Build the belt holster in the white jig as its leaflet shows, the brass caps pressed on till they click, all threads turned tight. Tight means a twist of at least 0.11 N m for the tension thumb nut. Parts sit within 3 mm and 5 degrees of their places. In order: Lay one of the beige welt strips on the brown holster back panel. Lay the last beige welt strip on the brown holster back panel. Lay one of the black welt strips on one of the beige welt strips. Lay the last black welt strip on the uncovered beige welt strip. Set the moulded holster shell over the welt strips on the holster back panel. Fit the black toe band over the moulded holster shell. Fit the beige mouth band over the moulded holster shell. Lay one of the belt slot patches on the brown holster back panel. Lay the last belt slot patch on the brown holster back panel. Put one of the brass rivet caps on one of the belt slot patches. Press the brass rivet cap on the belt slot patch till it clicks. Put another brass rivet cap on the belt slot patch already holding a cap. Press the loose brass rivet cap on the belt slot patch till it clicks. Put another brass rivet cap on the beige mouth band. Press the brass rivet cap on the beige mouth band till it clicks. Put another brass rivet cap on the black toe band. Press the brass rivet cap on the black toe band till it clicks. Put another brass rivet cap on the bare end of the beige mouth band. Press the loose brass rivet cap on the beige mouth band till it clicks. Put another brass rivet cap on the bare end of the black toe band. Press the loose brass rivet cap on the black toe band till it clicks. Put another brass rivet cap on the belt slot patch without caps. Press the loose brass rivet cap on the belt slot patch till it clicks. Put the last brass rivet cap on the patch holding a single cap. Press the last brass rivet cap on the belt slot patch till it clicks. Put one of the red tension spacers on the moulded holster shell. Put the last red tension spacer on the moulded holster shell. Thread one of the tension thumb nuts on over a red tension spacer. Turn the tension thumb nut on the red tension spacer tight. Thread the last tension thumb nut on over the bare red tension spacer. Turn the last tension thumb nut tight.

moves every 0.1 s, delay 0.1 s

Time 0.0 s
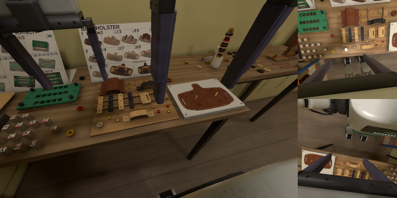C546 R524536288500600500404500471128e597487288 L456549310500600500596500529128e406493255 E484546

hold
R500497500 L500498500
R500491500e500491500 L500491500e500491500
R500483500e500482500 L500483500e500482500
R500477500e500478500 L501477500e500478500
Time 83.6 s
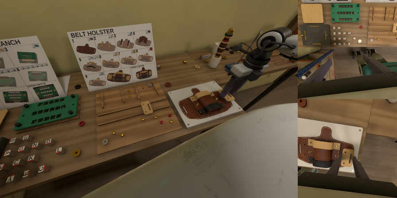C552 R601610341500600500595500531044e635533275 L409546249500600500590500544128e380512189 E475552

hold
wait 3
R500502500500499500500
R500504500
R500508501
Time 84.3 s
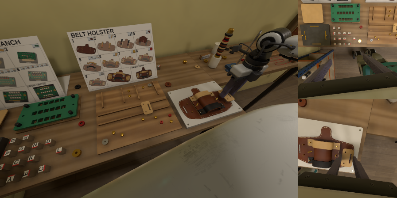C552 R601610341500600500595500531044e635533275 L409546249500600500590500544128e380512189 E475552

R500511501
R500513500
R500513500
R500509500
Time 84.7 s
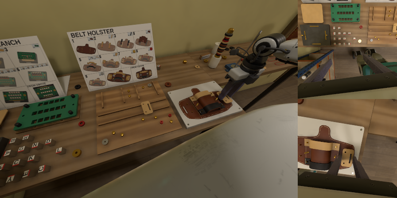C552 R601615341500600500595500532044e634533276 L409546249500600500590500544128e380512189 E475552

R499504500
hold
hold
R500500500
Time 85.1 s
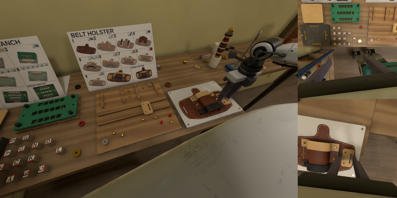C552 R601618341500600500595500532044e634533276 L409546249500600500590500544128e380512189 E475552

hold
R500500500500500500510
R500500500500500500507
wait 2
R500499500
R500496500
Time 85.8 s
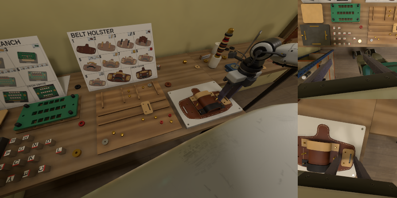C552 R601618341500600500595500532051e634533276 L409546249500600500590500544128e380512189 E475552

R500490500
R500481500
R497474500
R484473498
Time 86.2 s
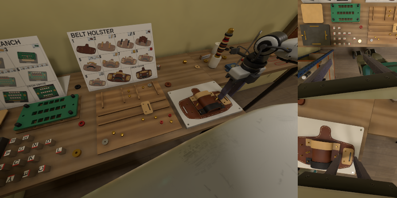C552 R600611341500600500595500532051e635533275 L409546249500600500590500544128e379512189 E475552

R469476496
R454486494
R443496493
R439500492
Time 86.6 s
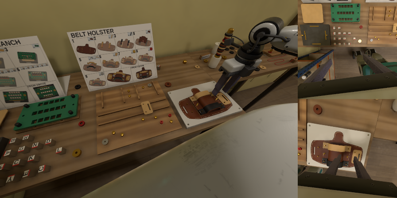C552 R585603339500600500595500532051e633534279 L409546249500600500590500544128e379512189 E475552

R439501491
R439500491
R439500492e472511543
R439500493500501501500e465510543
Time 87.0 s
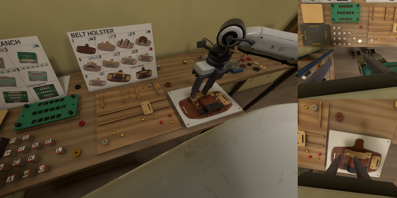C552 R558603335500600500595500532051e625539296 L409546249500600500590500544128e379512189 E475552

R439500492e460509542
R439500491
R439500492
R438500492
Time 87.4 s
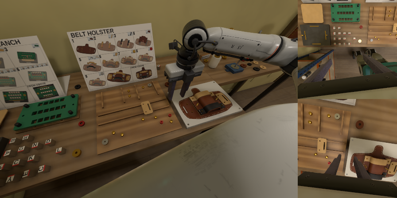C552 R531603331500600500595500531051e607543315 L409546249500600500590500544128e380512189 E475552

R440501491
R445506492
R453511493
R471516496
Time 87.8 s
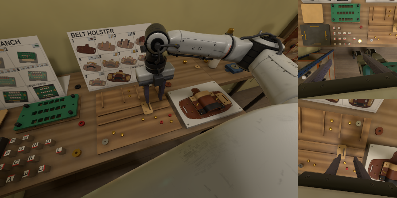C552 R506605327501600500595499531051e583547327 L409546249500600500590500544128e380512189 E475552

R488518499
R498513500e499501500
R500506500e501498500
Re502501499
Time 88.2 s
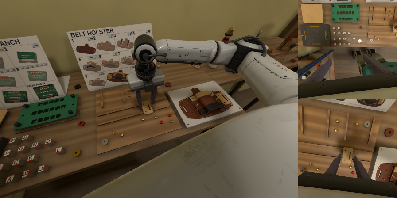C552 R500611327500600500595500531051e575549328 L409545249500600500590500544128e379511189 E475552

hold
R501501500
hold
hold
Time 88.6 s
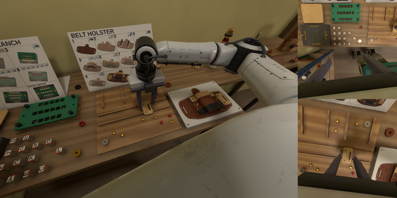C552 R501612327500600500595500531051e576550328 L409546249500600500590500544128e379512189 E475552

hold
R500502500500500500509
R500504500
R500509500
R500513500
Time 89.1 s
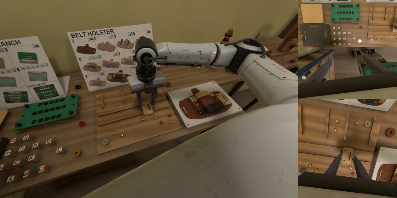C552 R501613327500600500595500531053e576551328 L409546249500600500590500544128e379512189 E475552

R500514500
R500512500
R500508500
hold
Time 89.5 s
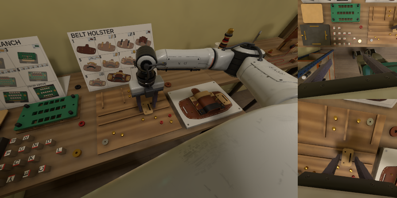C552 R501619327500600500595500531060e576553327 L409546249500600500590500544128e379512189 E475552

R500501500
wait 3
R500500500500500500460
R500500500500500500460
R500500501500500500460
